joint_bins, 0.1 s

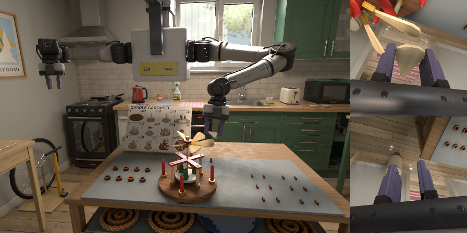R joints 80 91 -78 130 91 -91 10, 340 -430 1287, 1 0 -100, -48 87 0, 28. L joints 76 70 -106 129 53 -60 78, 395 298 1118, 27 -9 -96, -12 98 -13, 41. Torso joints 590. Base. Camera 1160 301 1360, -95 -19 -23, -19 98 -1

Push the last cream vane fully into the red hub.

128 128 128 128 128 128 128 76 124 112 136 129 122 115 164 83 128 128 128 128
